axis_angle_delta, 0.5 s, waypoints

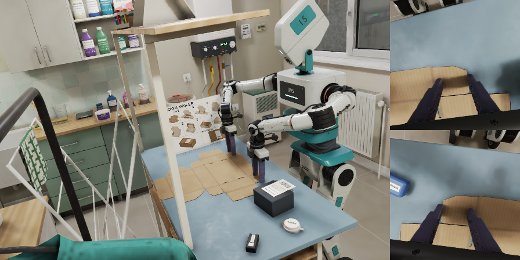R 426 -191 15, 1 7 -100, 5 100 7, 53. L 439 132 15, 0 -7 -100, 5 100 -7, 54. Base. Camera 1037 1250 773, -26 -90 -36, -93 33 -15

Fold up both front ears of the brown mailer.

right position: 0.3 1.1 2.1; rotation: 0.90 0.07 0.44 0.8; gripper: 5.2
left position: 0.2 -0.1 0.1; rotation: -0.95 0.28 -0.14 1.0; gripper: 5.2
